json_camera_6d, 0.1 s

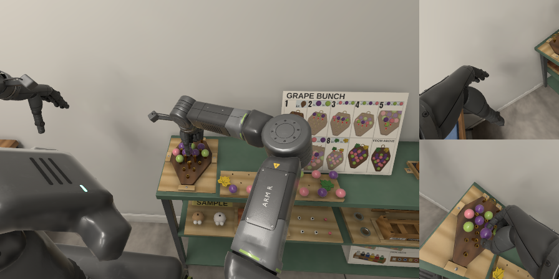R -76 35 850, 1 86 51, 7 -51 86, 14, tips 15 27 125, 15 67 126, 7 44 66, -10 42 59, -22 40 54. L -469 -69 697, 3 72 69, -11 69 -71, 96, tips 15 12 123, 21 -106 124, 4 -106 125, -13 -107 122, -28 -104 102. Base. Camera 714, -2 -72 -70
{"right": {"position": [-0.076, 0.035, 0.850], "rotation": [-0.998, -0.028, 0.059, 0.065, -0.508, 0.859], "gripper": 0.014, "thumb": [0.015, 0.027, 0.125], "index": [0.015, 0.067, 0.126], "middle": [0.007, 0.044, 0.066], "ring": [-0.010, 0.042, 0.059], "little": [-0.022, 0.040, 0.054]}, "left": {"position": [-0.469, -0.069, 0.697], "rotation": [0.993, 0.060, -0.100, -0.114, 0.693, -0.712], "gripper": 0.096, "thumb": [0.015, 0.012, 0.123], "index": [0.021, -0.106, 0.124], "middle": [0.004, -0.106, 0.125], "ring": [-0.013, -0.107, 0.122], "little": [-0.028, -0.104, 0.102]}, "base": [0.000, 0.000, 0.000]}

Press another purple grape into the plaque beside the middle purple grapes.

{"right": {"position": [-0.076, 0.052, 0.866], "rotation": [-0.998, -0.027, 0.059, 0.065, -0.507, 0.859], "gripper": 0.000, "thumb": [0.016, 0.034, 0.123], "index": [0.016, 0.061, 0.125], "middle": [0.007, 0.044, 0.066], "ring": [-0.010, 0.041, 0.059], "little": [-0.022, 0.040, 0.054]}, "left": {"position": [-0.469, -0.069, 0.697], "rotation": [0.993, 0.061, -0.100, -0.114, 0.693, -0.712], "gripper": 0.096, "thumb": [0.015, 0.012, 0.123], "index": [0.021, -0.106, 0.124], "middle": [0.004, -0.106, 0.125], "ring": [-0.013, -0.107, 0.122], "little": [-0.028, -0.104, 0.102]}, "base": [0.000, 0.000, 0.000]}
